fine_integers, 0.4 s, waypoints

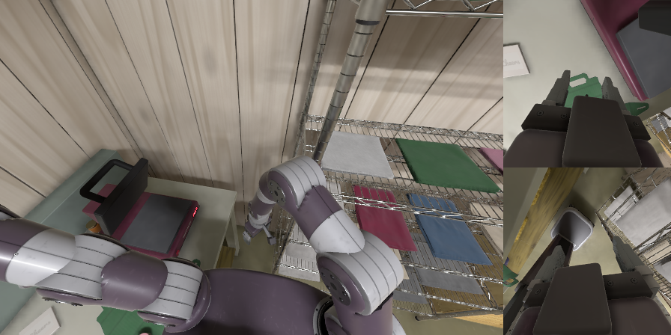R 333 46 120, 3 3 -100, 77 -64 0, 94. L 95 590 164, 20 18 -96, 68 -73 1, 62. Base. Camera 19 17 868, 67 11 -74, 16 -99 0
33286,4578,11979,-28285,-13364,-561,9355,9522,58986,16396,-28092,-11118,-3897,6161,0,0,0

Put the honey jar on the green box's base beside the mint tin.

33288,4561,11974,-28293,-13366,-539,9355,16451,73648,14565,-26116,-10642,-8378,6161,-8,-10,-1
